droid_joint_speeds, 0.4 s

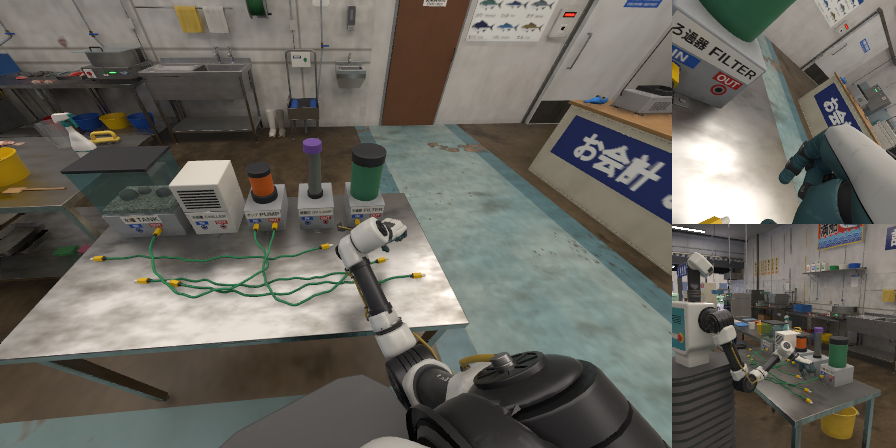R joints 14 9 101 -39 -87 43, 460 -409 100, -3 -33 -94, 58 -77 26, 22, tips 15 21 124, 15 72 125, 7 44 74, -10 40 66, -22 39 59. Torso joints 354. Base. Head -24 42. Camera 83 -38 659, 66 -30 -69, -41 -91 1

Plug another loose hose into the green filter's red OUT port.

[-0.16, 0.08, 0.15, 0.09, -0.07, -0.67, 0.77, 0.000, 0.000, 0.000, 0.000, 0.000, 0.000, 0.000, 0.000, 0.000, 0.000, 0.000, 0.000, 0.000, 0.000, 0.000, 0.000, 0.000, 0.000, 0.000, 0.00, 0.00]
